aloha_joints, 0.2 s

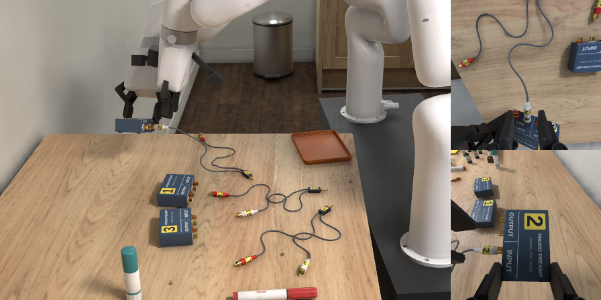R joints 44 29 -31 105 82 54 -113, 629 -25 106, 19 74 -65, 97 -24 0, 59. L joints 75 21 -48 105 16 50 -173, 563 33 148, 20 -5 -98, 25 97 0, 30. Camera 456 1450 718, -1 -90 -44, -100 3 -4
[1.301, 0.363, -0.842, 1.829, 0.276, 0.875, -3.027, 0.33, 0.776, 0.503, -0.546, 1.825, 1.438, 0.938, -1.971, 0.67]

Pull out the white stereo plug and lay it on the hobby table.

[1.278, 0.386, -0.823, 1.828, 0.301, 0.856, -3.046, 0.33, 0.775, 0.503, -0.546, 1.825, 1.441, 0.940, -1.973, 0.54]
